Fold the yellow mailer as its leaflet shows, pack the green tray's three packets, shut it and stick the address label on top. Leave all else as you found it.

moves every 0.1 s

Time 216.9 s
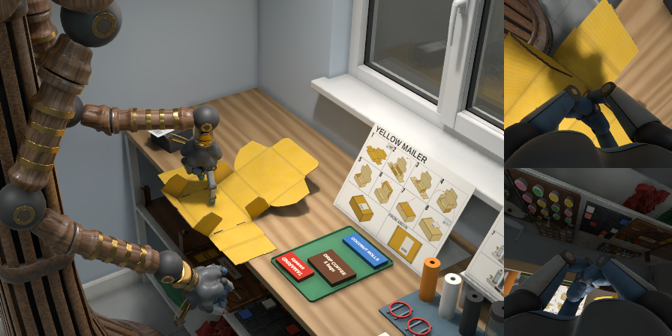C533 R481856623552579533482472594069t500520647i473499608m500610679r522513617e369733574 L452829742485595528452468582064t500479647i473501607m502395680r522487615e361748714

R513506508
R516508510
R516506510
R513494507
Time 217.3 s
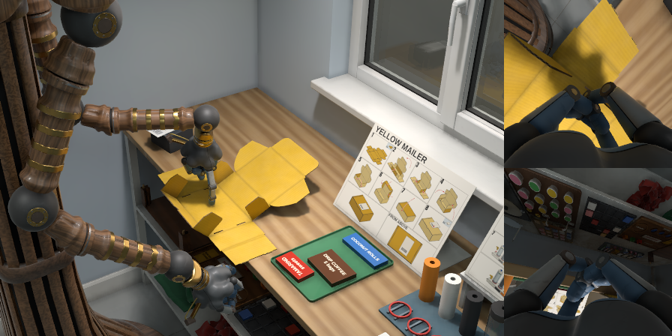C533 R488858627552579533482472594069t500521647i473499608m500610679r522513617e375736578 L452829742485595528452468582064t500479646i473501607m502395680r523487615e361748714

R510481503
R505470500e485495503
R501462500e480492502
R498458504e478490502
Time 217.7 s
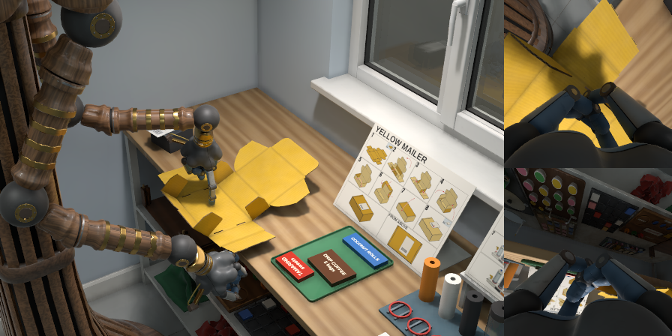C533 R489846627552579533482472594069t500520647i473499607m501609679r522513617e369734579 L452829742485595528452468582064t500479646i474501607m502395680r523487615e361748714

R496459509e478490504 Lt500487477
R493462514e479491507
R490465519e479491508
R487468524e480491510
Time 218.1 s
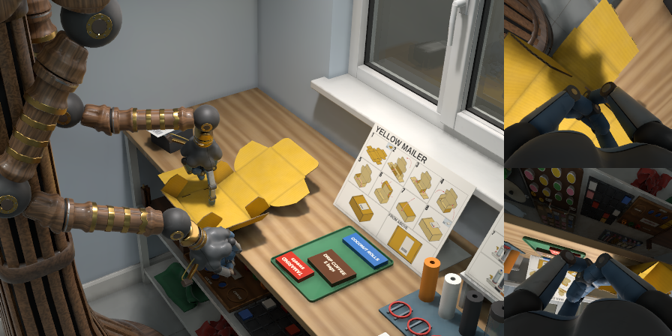C533 R485827634552579533482473595069t500520647i473499607m501609679r522513617e359730582 L452829742485595528452468582064t500479646i474501607m502395680r523487615e361748714

R486471527e481492511 Lt500488477
R484476530e486492504 Lt500487477r503505498
R482480532e491492495
R481485534500499500500e495494492
